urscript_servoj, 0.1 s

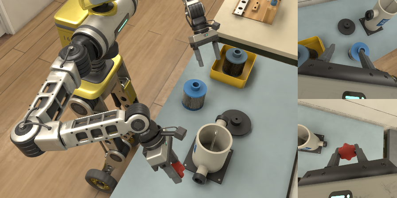R joints 95 86 -81 115 -108 73 -170, 470 -419 306, 60 -11 -79, 24 -92 31, 44. L joints 47 64 -53 132 -120 62 24, 425 155 200, 50 -42 -76, -64 -77 0, 75. Torso joints 448. Base. Camera 539 -800 1114, -23 57 -78, 93 38 0
servoj([1.6532, 1.4939, -1.4134, 1.9987, -1.8829, 1.2817, -2.9624]) # right
rq_move(154) # right
servoj([0.8277, 1.1106, -0.9168, 2.3066, -2.0981, 1.0866, 0.4160]) # left
rq_move(82) # left
set_torso([0.448])
set_base([0.000, 0.000, 0.0000])

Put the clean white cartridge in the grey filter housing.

rq_move(177) # right
servoj([0.8266, 1.0138, -0.9593, 2.3477, -2.1369, 1.1230, 0.3958]) # left
set_base([0.000, 0.000, -0.0001])
